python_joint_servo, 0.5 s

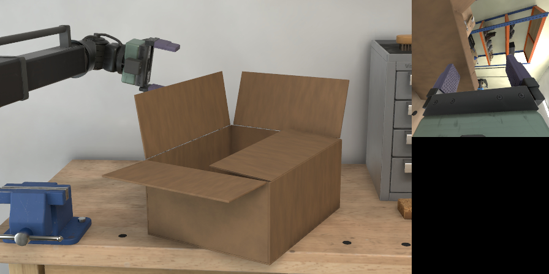R joints 11 219 222 -78 -85 3, 857 -340 339, -10 -97 -20, -10 -19 98, 94. Torso joints 785. Camera -601 -600 569, 96 12 -26, 12 -99 -2
arm.servo_j([0.194, 0.219, 0.222, -1.369, -1.485, 0.060])
arm.gripper.move(0.094)
torso.move(0.785)

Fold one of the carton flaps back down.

arm.servo_j([0.359, 0.206, 0.209, -1.113, -1.311, 0.051])
